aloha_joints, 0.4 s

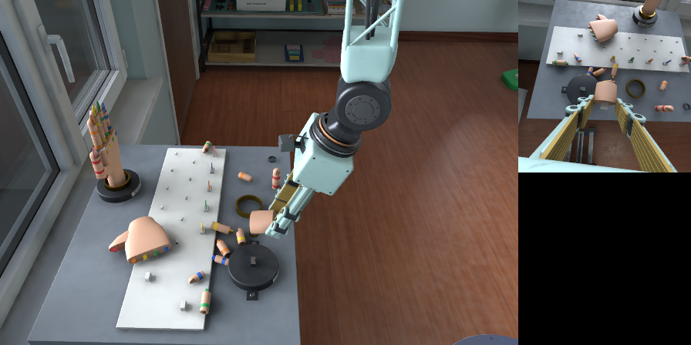R joints 16 58 127 -6 -26 -5, 709 -183 881, 36 -6 -93, -10 -99 2, 54. Torso joints 329. Base. Camera 741 404 1544, 1 -74 -67, -100 -2 1
[0.287, 1.005, 2.216, -0.108, -0.455, -0.088, 0.30, 0.329, 0.000, 0.000, 0.000]

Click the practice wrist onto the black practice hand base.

[0.227, 0.956, 1.987, -0.101, 0.129, -0.094, 0.25, 0.329, 0.000, 0.000, 0.000]
